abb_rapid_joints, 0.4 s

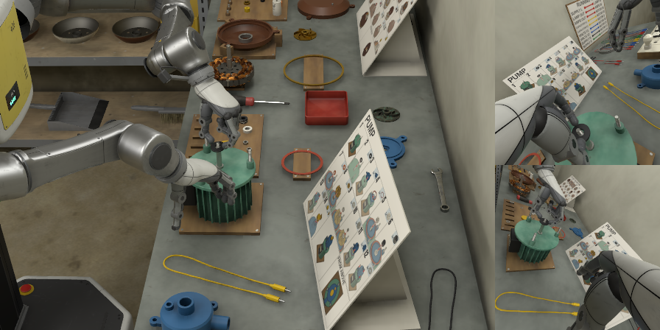R joints 64 90 -68 125 89 -41 7, 573 -321 226, 0 0 -100, 71 71 0, 104, tips 9 -10 133, 25 112 135, 7 113 135, -11 113 131. L joints 68 41 -72 120 45 -64 72, 584 -39 182, -8 -17 -98, -87 50 -2, 13, tips 16 -30 123, 18 -71 124, 7 -48 73, -11 -45 65. Torso joints 724. Base. Camera 788 -1562 1246, -7 80 -59, 100 6 -4
T_ROB_R: MoveAbsJ [63.7,90.3,-68.0,125.3,88.8,-41.4,7.0], vmax, fine, tool0;
T_ROB_R: g_MoveTo 103.7;
T_ROB_R: Set_thumb [8.8,-10.0,133.0];
T_ROB_R: Set_index [24.9,112.3,134.9];
T_ROB_R: Set_middle [6.5,112.7,135.3];
T_ROB_R: Set_ring [-11.4,113.1,131.3];
T_ROB_L: MoveAbsJ [67.5,41.3,-71.7,120.4,44.5,-64.5,71.6], vmax, fine, tool0;
T_ROB_L: g_MoveTo 13.0;
T_ROB_L: Set_thumb [16.3,-30.5,122.7];
T_ROB_L: Set_index [17.7,-71.4,123.7];
T_ROB_L: Set_middle [6.6,-47.9,72.6];
T_ROB_L: Set_ring [-10.7,-44.8,64.6];
Set_torso [723.9];
Set_base [0.0,0.0,0.0];

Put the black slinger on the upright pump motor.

T_ROB_R: Set_thumb [8.8,-9.9,133.1];
T_ROB_R: Set_index [24.9,112.2,134.9];
T_ROB_R: Set_middle [6.5,112.7,135.4];
T_ROB_R: Set_ring [-11.4,113.0,131.4];
T_ROB_L: MoveAbsJ [67.1,41.2,-71.8,120.4,44.0,-64.4,71.6], vmax, fine, tool0;
T_ROB_L: g_MoveTo 0.0;
T_ROB_L: Set_thumb [16.4,-33.7,121.9];
T_ROB_L: Set_index [18.1,-68.1,122.6];
T_ROB_L: Set_middle [6.7,-47.9,72.7];
